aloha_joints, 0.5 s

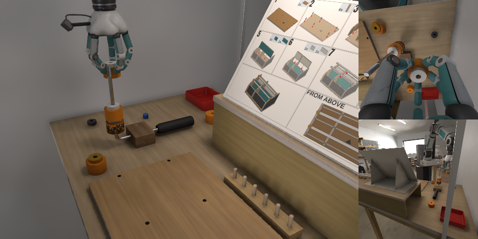R joints 8 31 91 0 58 6, 632 -82 205, -1 0 -100, 97 -24 -1, 40, tips 0 -27 146, 27 -9 146, 16 23 146, -17 23 146, -27 -8 146. Torso joints 672. Base. Camera -90 -503 455, 85 26 -45, 29 -96 0
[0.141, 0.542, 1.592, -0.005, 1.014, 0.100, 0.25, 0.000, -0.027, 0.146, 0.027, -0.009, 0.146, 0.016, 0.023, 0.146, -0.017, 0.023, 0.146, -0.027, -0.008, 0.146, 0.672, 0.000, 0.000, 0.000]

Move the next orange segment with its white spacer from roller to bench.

[0.101, 0.806, 1.472, -0.004, 0.862, 0.139, 0.16, 0.000, -0.017, 0.142, 0.013, -0.002, 0.139, 0.008, 0.010, 0.139, -0.006, 0.011, 0.139, -0.012, -0.006, 0.139, 0.672, 0.000, 0.000, 0.000]
